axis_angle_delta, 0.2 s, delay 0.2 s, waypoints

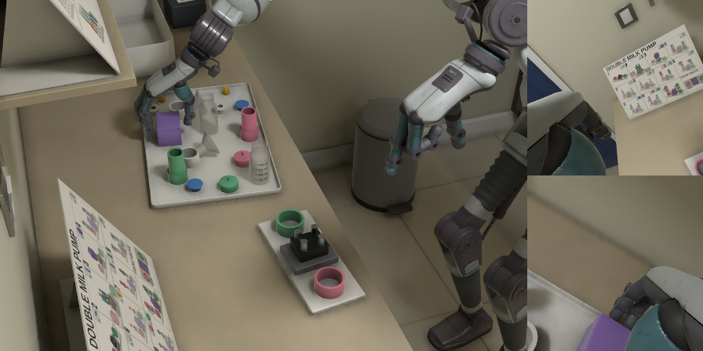R 779 -476 57, 1 -2 -100, 93 -38 2, 74, tips 21 11 153, 34 105 155, 9 105 154. L 645 295 413, 0 0 -100, -100 0 0, 83, tips 22 14 152, 22 -126 154, 8 -54 93. Base. Camera 1371 1058 1213, -38 -67 -64, -87 50 -1

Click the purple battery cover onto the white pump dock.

right position: 0.0 0.0 0.0; gripper: 5.9; thumb: 0.0 0.9 0.0; index: 0.0 -0.9 0.0; middle: 0.0 -0.9 0.0
left position: 0.0 0.0 0.0; rotation: 0.41 0.91 -0.09 0.2; gripper: 8.4; thumb: 0.0 0.0 0.0; index: 0.0 -0.4 -0.2; middle: 0.0 0.0 0.0
base: 0.0 0.0 0.0
